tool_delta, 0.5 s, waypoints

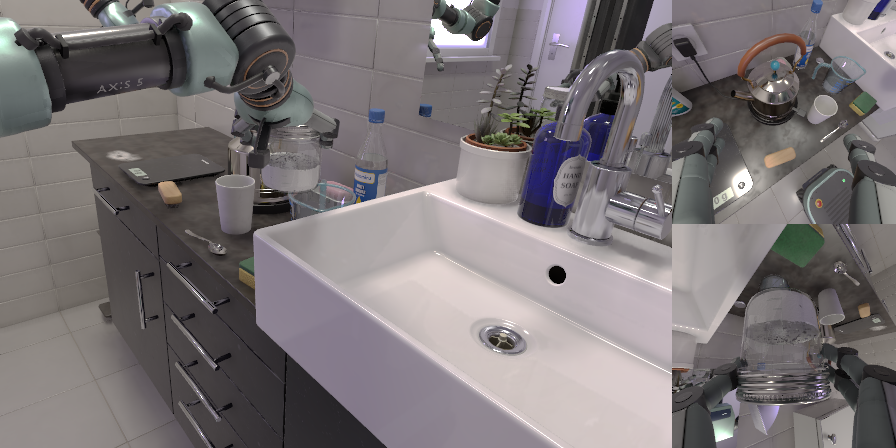R -51 171 660, 12 57 81, -99 0 15, 77, tips 0 -49 145, 12 46 146, -12 45 147. L -333 150 1014, 66 75 0, 10 -8 -99, 126, tips 0 75 145, 12 -74 147, -12 -74 147. Camera 1156, 3 41 91, 100 -7 0

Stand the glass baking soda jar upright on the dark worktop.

R491554565461500473485t500533494i500471496m500474496 L500500500500500500500
